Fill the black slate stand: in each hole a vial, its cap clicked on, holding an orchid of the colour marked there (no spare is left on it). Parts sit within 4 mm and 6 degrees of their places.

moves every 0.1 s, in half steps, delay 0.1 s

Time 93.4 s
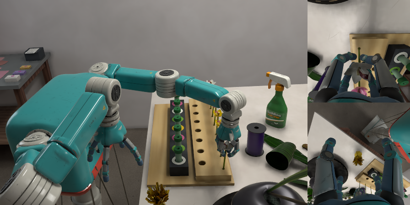C528 R466640429500600500519500598126t500427623i572500623m500572623r428500623e435610367 L556687490495600506427500432013t500512623i515500623m500485623r485500623e506635537

Lt500495500i495500500m500506500r505500500
Lt500495500i495500500m500506500r506500500
Lt500498500i494500500m500506500r504500500
L498484500t500500499i494500499m500502499r500500499
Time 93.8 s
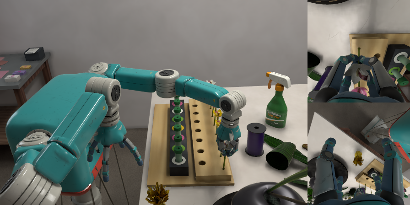C528 R466640429500600500519500598126t500427623i572500623m500572623r428500623e435610367 L556687490495600506427500432003t500507624i510500624m500491624r489500624e506635537

L500460498i493500499
L496432499t500493497i494500496m500509495r508500496
L483414502t500490496i490500494m500514493r514500494
L471416512t500491496
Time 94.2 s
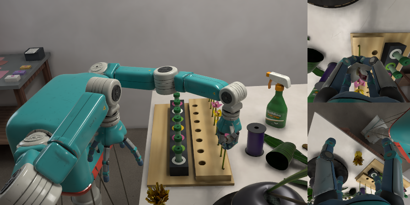C528 R466640429500600500519500598126t500427623i572500623m500572623r428500623e435610367 L555677490495600506427501432001t500506623i505500623m500492624r490500623e505631536

L459434519498500500500m500513493
L449448525498500498500
L437452527498500498500t500492495i491500494m500514492r514500492e518472582
L422454527t500491495i489500493m500516491r515500492e508460580
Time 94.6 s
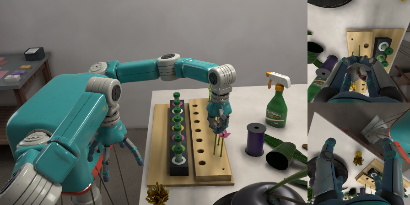C528 R466640429500600500519500598126t500427623i572500623m500572623r428500623e435610367 L546663494497600505427501432000t500506623i505500623m500492624r491500624e509624550

L411462529498500500500t500490494i488500492m500517490r516500490e501454578
L405474528497500497500
L406486524
L407494520498500500500
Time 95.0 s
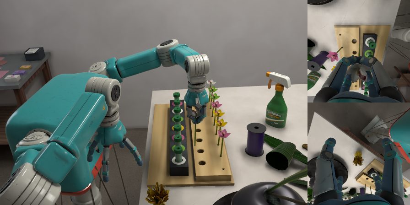C528 R466640429500600500519500598126t500427623i572500623m500572623r428500623e435610367 L527657500499600502427501432000t500506623i505500622m500493624r491500623e510615567

L423502515498500500500i489500493
L446510512498500498500t500491495i491500494m500515491r514500492
L468510505498500500500t500493496i494500496m500512493r512500494
hold
